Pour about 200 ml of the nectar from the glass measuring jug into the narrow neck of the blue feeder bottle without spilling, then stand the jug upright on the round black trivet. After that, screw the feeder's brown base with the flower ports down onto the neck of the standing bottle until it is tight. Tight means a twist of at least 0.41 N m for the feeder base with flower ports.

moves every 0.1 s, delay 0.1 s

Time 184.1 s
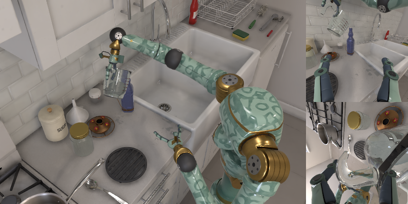C544 R456702493481581445525558577050t500464595i500525597e524688507 L514726444465507593594500535083t500550596i500451597e561747354

R501501494505500499500
R499505488509500498500
R497510483513500496500
R496515479516500495500
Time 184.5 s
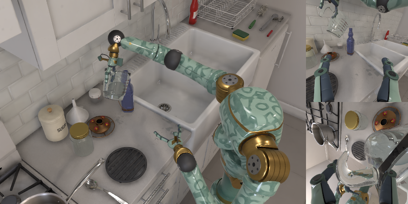C544 R455704490483586452526551582050t500464595i500525597e523689506 L514726444465507593594500535083t500550596i500451597e561747354

R496518479518500494500
R497519481518500494500
R497521483518500494500
R498524485518500494500
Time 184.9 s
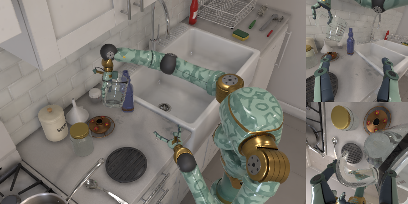C544 R453714481491596475529526592050t500464595i500525597e518690501 L514726444465507593594500535083t500550596i500451597e561747354

R499526486518500495500
R500528485518499495500
R505529479517496495500
R510527472515493496500
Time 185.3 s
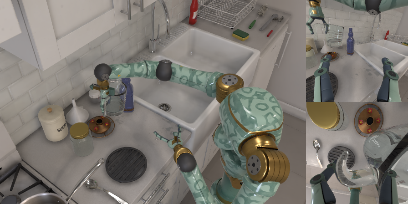C544 R452729474500600503528497596050t500464595i500525597e512694492 L514726444465507593594500535083t500550596i500451597e561748354

R515520465510490498500
R520514461505488499500
R523511459503486499500
R523509459502486499500
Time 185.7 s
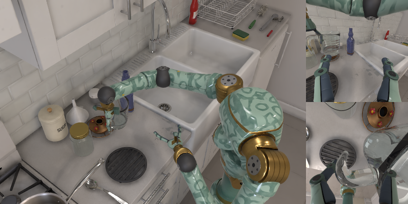C544 R460738458500599512510488599050t500463595i500524597e511699489 L514726444465507593594500535083t500550596i500451597e561748354

R523508459501486500500
R523508459501485500500
R524509459501485500500
R524509459501485500500
